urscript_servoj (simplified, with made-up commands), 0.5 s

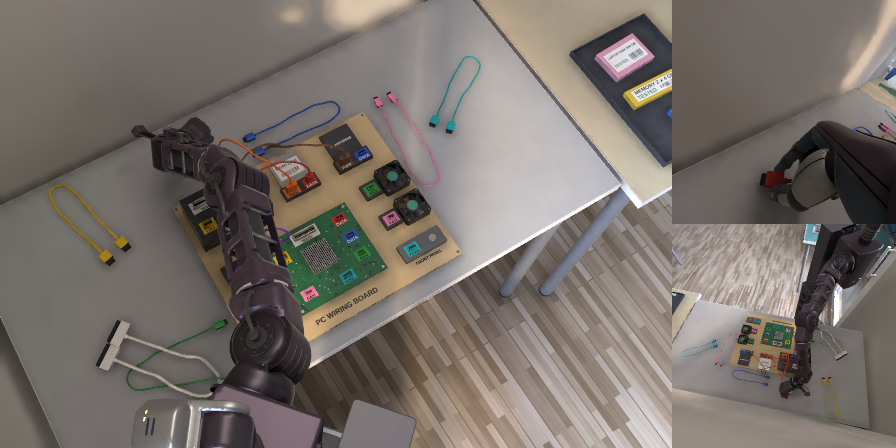R joints 67 60 -115 47 61 -46 131, 445 -630 35, 28 -9 -95, -31 -95 0, 5, tips 8 26 105, 14 49 106, 5 38 55, -9 36 48, -19 34 44. Torso joints 728. Base. Camera -74 105 1583, 9 -39 -92, -95 -31 3
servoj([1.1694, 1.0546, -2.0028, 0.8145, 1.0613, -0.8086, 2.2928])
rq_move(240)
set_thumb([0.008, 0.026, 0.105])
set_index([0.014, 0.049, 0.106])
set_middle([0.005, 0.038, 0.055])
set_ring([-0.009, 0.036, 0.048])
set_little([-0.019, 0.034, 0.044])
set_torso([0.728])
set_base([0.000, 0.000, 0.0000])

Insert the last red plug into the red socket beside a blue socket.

servoj([1.4298, 1.2251, -2.0770, 1.1007, 0.9696, -0.9562, 2.2735])
rq_move(255)
set_thumb([0.010, 0.035, 0.103])
set_index([0.015, 0.040, 0.103])
set_middle([0.005, 0.037, 0.056])
set_ring([-0.009, 0.035, 0.049])
set_little([-0.018, 0.034, 0.044])
set_base([0.000, 0.000, 0.0001])
